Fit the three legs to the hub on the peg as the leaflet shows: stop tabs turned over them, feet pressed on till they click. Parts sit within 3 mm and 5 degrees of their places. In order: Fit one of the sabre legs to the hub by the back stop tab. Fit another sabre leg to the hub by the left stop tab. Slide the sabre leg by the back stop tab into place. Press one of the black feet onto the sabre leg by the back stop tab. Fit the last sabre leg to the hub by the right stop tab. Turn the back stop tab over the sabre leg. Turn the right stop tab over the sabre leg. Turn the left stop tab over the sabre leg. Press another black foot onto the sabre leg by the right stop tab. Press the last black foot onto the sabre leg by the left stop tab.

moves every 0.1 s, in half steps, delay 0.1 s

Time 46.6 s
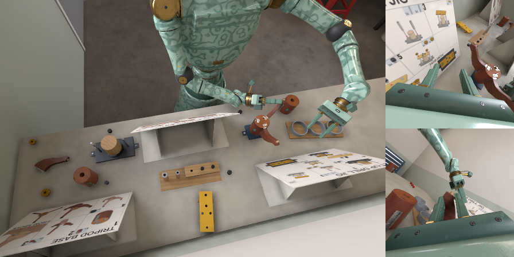C564 R619698387586460468450425457025e504700423 L641693345442559444431500572050e670650446

hold
R500500500500500500500
hold
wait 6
R500498500500500500525
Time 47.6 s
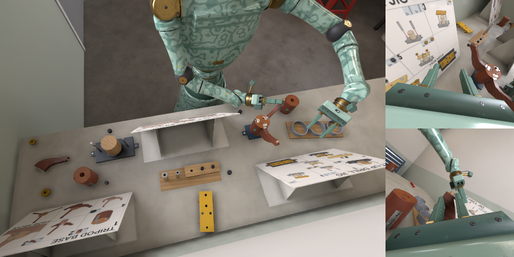C564 R619698387586461468450425457025e504700423 L641693344441559444431500572050e670650446

hold
hold
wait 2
R498500501
hold
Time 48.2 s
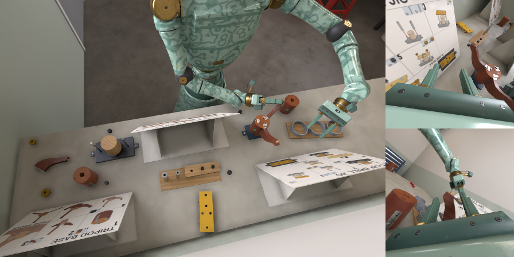C564 R619698387586461468450425457050e504700423 L641693344441559444431500572050e670650446

hold
R498500501 L497498502500500500460
R488504504502500499500 L487496500500498500460
R476510508 L476494496502498499460
R458514515502498499500 L455490491503496498500
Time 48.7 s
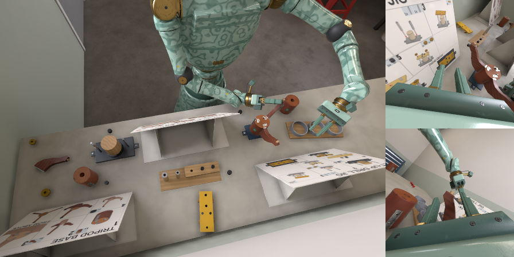C564 R618698388586461468450425456050e503700424 L640693344442559444431500572010e670650446

R446512519 L436488489504494495500
R449486516503492498500 L426486489505494494500
R459454512505486494500 L425484487506492495500
R468424504507482492500 L430486488506492495500
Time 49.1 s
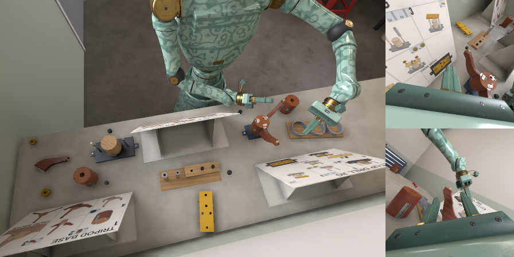C564 R608699391587460470450427453050e492703424 L627690342446562444428500569000e669648443

R473404501508478491500 L439488489506494495500
R474394495508476494500 L457490493
R473398491510476500500 L475494497502498499500
R471404482513478507500 L489498499
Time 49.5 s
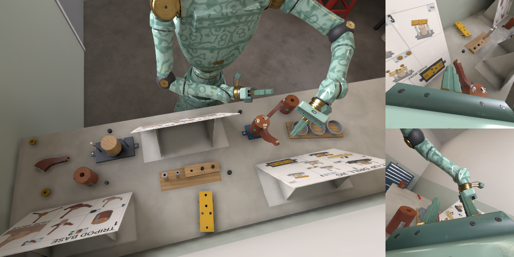C564 R601680391589458481455432442050e481699415 L614688339451566444425500566000e667645437

R466410473515480516500 L496500501
R463418458516484523500 L498508501
R460430445518492529500 L500516500
R457446432520502533500e466456466 L500532500
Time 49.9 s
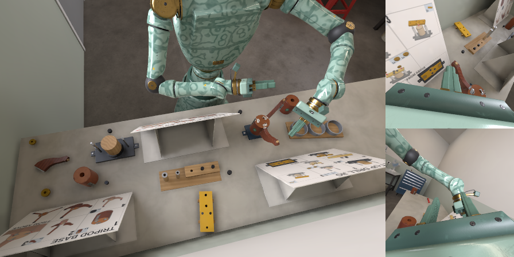C564 R594660385595470491473436428050e470688401 L613689339451567444424500565000e666645437

R452460421521510534500e471458469 L496544501
R450472412523518533500e476464476 L481540495500504500500
R446478408523524530500e480464477 L465530487500508500500
R443484407525530526500e481462479 L444514483499514498500
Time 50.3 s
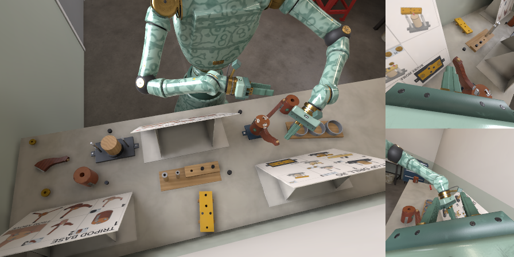C564 R583651367598498482484443419050e463678394 L611697338450567445425500567000e664649435

R438490406527534522500 L426504486499518498500
R435494409527536519500 L418500495500518500500
R430496410528538516500 L417500504500518500500
R427498412528540514500 L420498514500518500500
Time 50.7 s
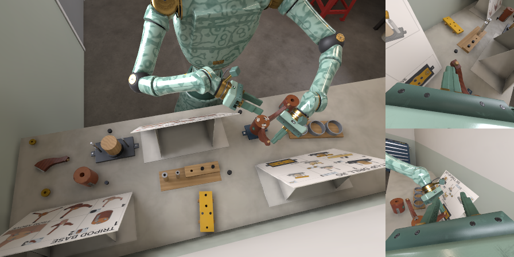C564 R570649347590521461472457414050e459670390 L596699336444567451434500575000e657651427

R422500416530542512500 L420498527500520500500
R419502421531544511500 L424498536500518500500
R414506425532548508500 L429498539500516500500
R411508430532550506500 L445498537500514500500
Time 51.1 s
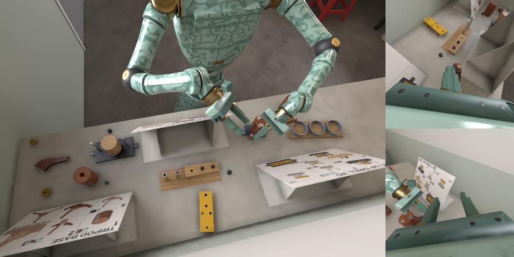C564 R552649328571540442449474418050e455661387 L578699341438567460446500584000e652652423

R406510434532552503500 L460498536500512500500
R403514443536554500500e483456491 L474500528500510500500
R400518449536556500500e474438492 L483500518
R395520455536560497500e471426495
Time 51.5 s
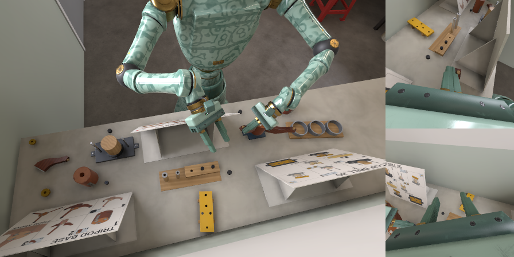C564 R532652313546558432421492440050e452653385 L569699348434567465453500588000e651653422

R392522465536564495500e476426496 L498498504500502500500
R392526475536568495500e485432497
R392528485539572495500e493436498
R394532496539574495500e500444497
